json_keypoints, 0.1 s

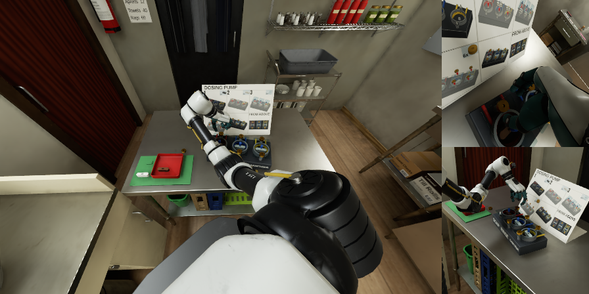R 496 -429 143, 1 0 -100, -31 -95 -1, 43, tips 15 18 124, 24 76 126, 7 76 126, -10 40 66, -22 39 59. Base. Head -40 50. Camera 52 -54 682, 49 -41 -77, -64 -77 0
{"arm": {"points": [495.4, -429.6, 263.1, 506.0, -399.3, 143.3, 486.6, -459.0, 143.0], "thumb": [14.7, 18.0, 124.4], "index": [23.9, 75.5, 125.6], "middle": [6.5, 75.9, 125.6], "ring": [-10.3, 40.4, 66.0], "little": [-21.7, 38.8, 59.4]}, "base": [0.0, 0.0, 0.000], "head": [-0.698, 0.872]}

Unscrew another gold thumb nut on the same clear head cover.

{"arm": {"points": [495.7, -430.1, 261.2, 506.7, -399.9, 141.5, 486.3, -459.1, 141.0], "thumb": [14.7, 17.4, 124.4], "index": [23.9, 76.3, 125.6], "middle": [6.5, 75.8, 125.6], "ring": [-10.3, 40.5, 65.4], "little": [-21.4, 38.8, 59.5]}}
